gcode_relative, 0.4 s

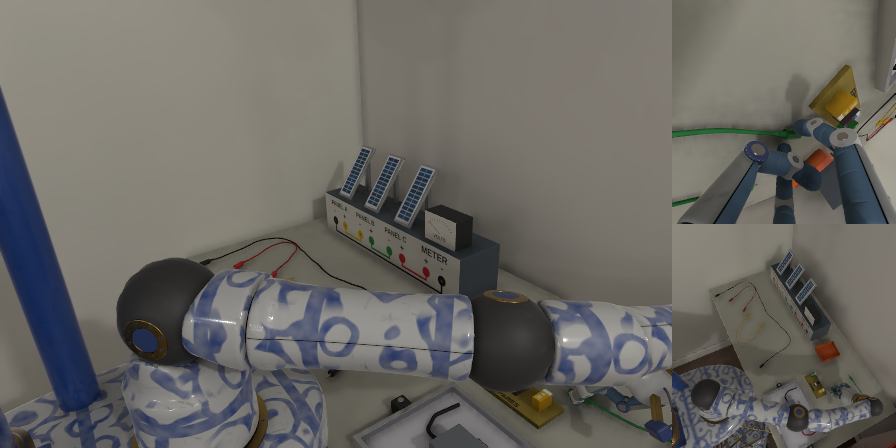R 597 -167 13, -11 57 -81, -16 79 58, 31, tips 0 28 102, 18 11 147, -18 11 147. Base. Camera -7 -477 579, 46 80 -40, 85 -52 -7

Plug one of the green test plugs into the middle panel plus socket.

G91 G1 X0.1 Y-0.1 Z-3.0 A0.0 B0.0 C0.0 S29.3
M100 (index) -3.4 -2.0 0.0
M100 (middle) 3.4 -2.0 0.0
